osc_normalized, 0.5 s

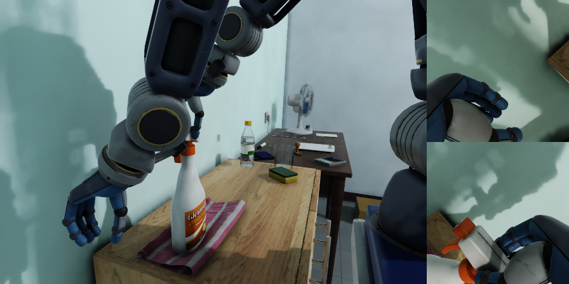R 629 -102 254, 0 0 -100, 100 8 0, 21, tips 11 20 104, 16 54 105, 3 54 105, -12 54 103. L 650 100 132, 0 0 -100, -98 -18 0, 25, tips 12 -20 105, 17 -58 105, 3 -58 105, -11 -58 102. Camera 348 343 352, 43 -88 -22, -90 -44 0

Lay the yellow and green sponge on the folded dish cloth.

[0.003, 0.000, 0.104, 0.000, 0.000, 0.000, -0.95, 0.007, -0.172, 0.001, 0.011, 0.198, 0.002, 0.005, 0.179, 0.005, 0.004, 0.188, -0.004, 0.000, 0.000, 0.000, 0.000, 0.000, 0.000, 0.38, 0.000, 0.000, 0.000, 0.000, 0.000, 0.000, 0.000, 0.000, 0.000, 0.000, 0.000, 0.000]
